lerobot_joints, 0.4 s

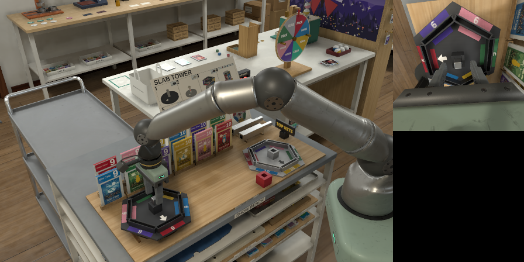R joints -18 50 -23 77 21 57 -54, 664 48 969, 1 0 -100, 71 -70 0, 50. Torso joints 587. Base. Camera 389 890 1741, 14 -84 -53, -99 -15 -2
{"j1.pos": -18.2, "j2.pos": 49.8, "j3.pos": -23.1, "j4.pos": 76.9, "j5.pos": 20.9, "j6.pos": 57.1, "j7.pos": -54.2, "grip.pos": 45, "t1.pos": 586.6, "forward.pos": 0.0, "left.pos": 0.0, "turn_left.pos": 0.0}

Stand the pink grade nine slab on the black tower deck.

{"j1.pos": -13.4, "j2.pos": 46.3, "j3.pos": -22.2, "j4.pos": 74.2, "j5.pos": 22.5, "j6.pos": 60.3, "j7.pos": -58.3, "grip.pos": 27, "t1.pos": 586.4, "forward.pos": 0.0, "left.pos": 0.0, "turn_left.pos": 0.0}
